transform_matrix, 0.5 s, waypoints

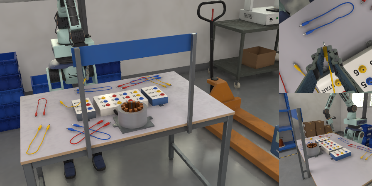R 381 35 949, -32 10 -94, 29 96 0, 11. Base. Camera 1983 -203 1546, -86 31 -41, 35 94 -3
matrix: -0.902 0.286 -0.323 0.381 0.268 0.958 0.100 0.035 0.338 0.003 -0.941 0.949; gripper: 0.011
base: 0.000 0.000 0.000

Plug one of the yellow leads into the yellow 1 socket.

matrix: -0.971 0.235 -0.037 0.363 0.235 0.972 0.005 0.141 0.037 -0.004 -0.999 0.966; gripper: 0.000
